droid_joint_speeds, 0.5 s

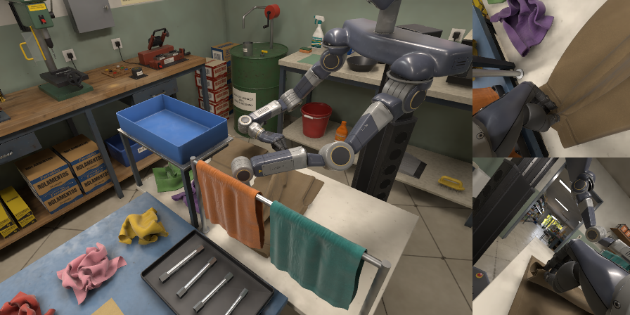R joints 41 39 -71 63 107 -106 -109, 349 -78 92, -34 51 -79, -52 60 61, 0, tips 15 34 123, 21 48 125, 4 45 125, -12 47 121, -27 85 110. L joints 11 63 -44 27 34 -78 -40, 623 250 60, -32 50 -81, -59 56 58, 1, tips 17 -34 125, 22 -51 126, 2 -49 126, -13 -47 121, -28 -49 109. Torso joints 621. Base. Camera 807 894 845, -18 -79 -58, -96 26 -5

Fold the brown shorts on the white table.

[-0.28, 0.05, 0.01, -0.66, 0.06, -0.07, -0.56, 1.00, 0.000, 0.000, 0.000, 0.000, 0.000, 0.000, 0.000, 0.000, 0.000, 0.000, 0.000, 0.000, 0.000, 0.000, 0.000, -0.30, 0.16, 0.00, -0.65, 0.00, 0.27, -0.05, 1.00, 0.000, 0.000, 0.000, 0.000, 0.000, 0.000, 0.000, 0.000, 0.000, 0.000, 0.000, 0.000, 0.000, 0.000, 0.000, -0.001, 0.000, 0.000, 0.000]
